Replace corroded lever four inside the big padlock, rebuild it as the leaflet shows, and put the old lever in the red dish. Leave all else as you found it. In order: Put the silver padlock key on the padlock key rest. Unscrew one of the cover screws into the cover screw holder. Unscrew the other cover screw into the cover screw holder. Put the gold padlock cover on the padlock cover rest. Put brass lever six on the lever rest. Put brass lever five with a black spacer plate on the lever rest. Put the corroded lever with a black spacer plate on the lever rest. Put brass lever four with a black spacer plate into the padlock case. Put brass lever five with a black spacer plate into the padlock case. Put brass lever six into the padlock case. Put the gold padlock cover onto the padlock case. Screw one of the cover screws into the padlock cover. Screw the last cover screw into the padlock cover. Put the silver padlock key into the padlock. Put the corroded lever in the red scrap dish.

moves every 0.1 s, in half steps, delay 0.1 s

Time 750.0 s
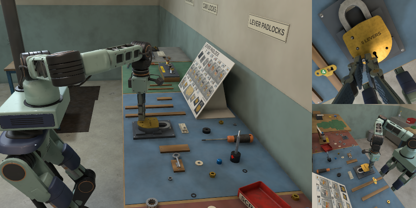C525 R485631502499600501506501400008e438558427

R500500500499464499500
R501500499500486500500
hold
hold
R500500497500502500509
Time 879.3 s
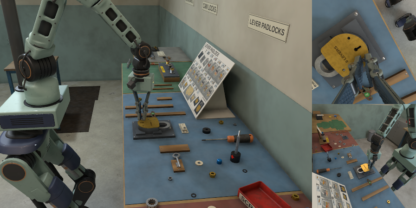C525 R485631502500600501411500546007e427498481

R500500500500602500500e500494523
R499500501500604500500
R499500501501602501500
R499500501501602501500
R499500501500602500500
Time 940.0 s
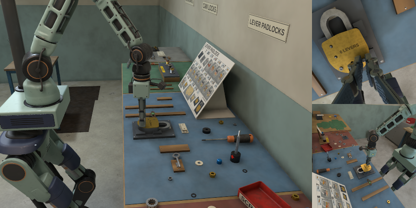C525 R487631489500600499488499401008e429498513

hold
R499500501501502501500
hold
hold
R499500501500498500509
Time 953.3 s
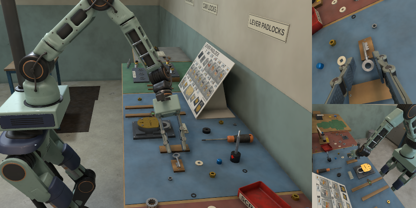C525 R518634450521569431402516486040e452514504

hold
R500512500e509508494
R500524500499502501500
R500524497
R500516500
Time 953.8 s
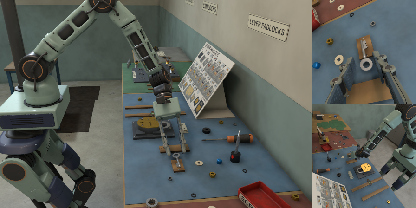C525 R518638450520569431402515487040e454517503

R500508500
hold
hold
hold
R500500500500500500482
hold
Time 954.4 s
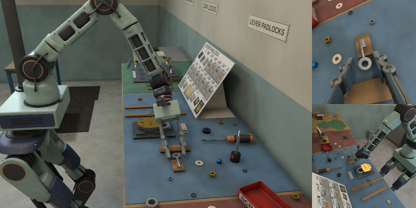C525 R518639450520569431402516487037e455518503

hold
hold
hold
hold
R500496500
R500492500
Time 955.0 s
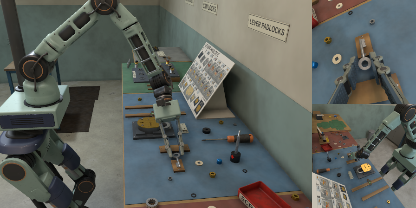C525 R518639450520569431402516487027e454518503

R500476500
R499454499
R499430501
R497412503
R493416507500500500500
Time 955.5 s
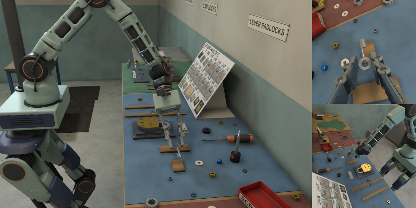C525 R518624450520569431402516487027e446509502

R488438514503500500500
R484462518511498503500
R484478521525498506500
R484486521535498508500
R483490522537498509500
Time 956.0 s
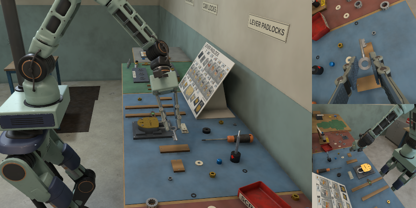C525 R514613455519581444402514488027e434499496

R481494527537496509500
R478498529535496508500
R475500532535498508500
R474502534537498509500
R475502532538498508500
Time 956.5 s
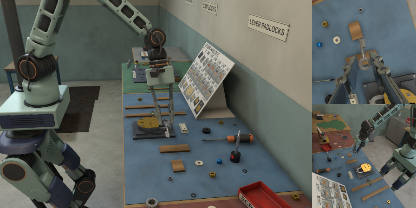C525 R508613464513596475401511490027e426496487

R475502532538498508500
R474500534537496509500
R474502534537496509500
R474502534537498509500
R474502534537498509500
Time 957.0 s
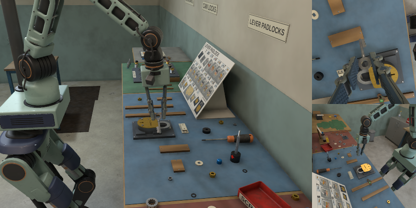C525 R501613473506599510401507491027e422496477

R475502532537496509500
R475500532538496508500
R474500531538498508500
R474500531537498509500
R477500531537496509500
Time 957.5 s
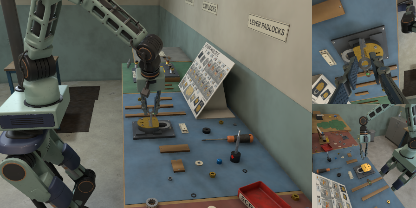C525 R493613483497588547401503489027e423500466

R480500528537496509500
R480502525537498509500
R480504525535498508500
R481512524527498505500
R484524518
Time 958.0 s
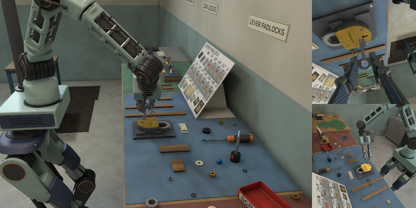C525 R489614489492571570401500488027e426509454

R490526510501500501500
R496512504
hold
R500500500
hold
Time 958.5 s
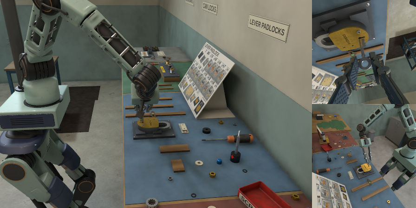C525 R487617491491571570401500488027e427510453

R501502501
R500502506500502500500
R500504506
R499508501500502500500
R500510500
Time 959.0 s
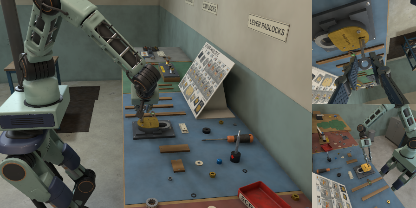C525 R487618492492571570401500489027e427510453

R501512499
R500510500
R500504500
hold
hold
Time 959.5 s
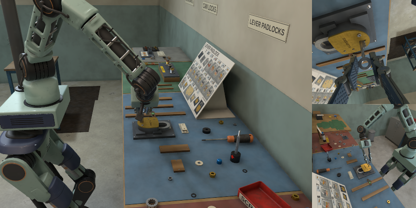C525 R487620492492571570401500489027e428511452

R500514500
R500530500
R500530500
R500520500
R500510500
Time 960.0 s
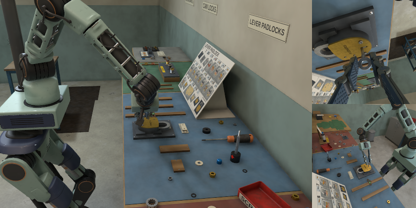C525 R487626492492571570401500489027e430514450

hold
hold
R501502499500500500513
hold
hold
hold
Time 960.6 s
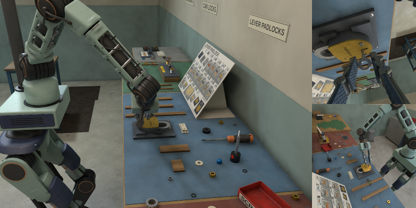C525 R487626492492571570401499489040e431515450

hold
hold
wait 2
R500476500
R499452501
R500442508497500500500
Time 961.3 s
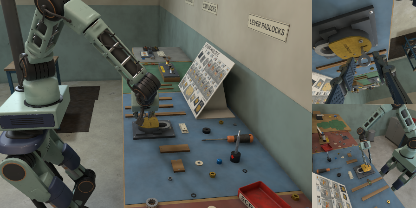C525 R487621492492571570401500489040e428512452

R503444517490500498500
R507462530470500495500
R508484540449498494500
R509498550438498493500
R511502554436498492500
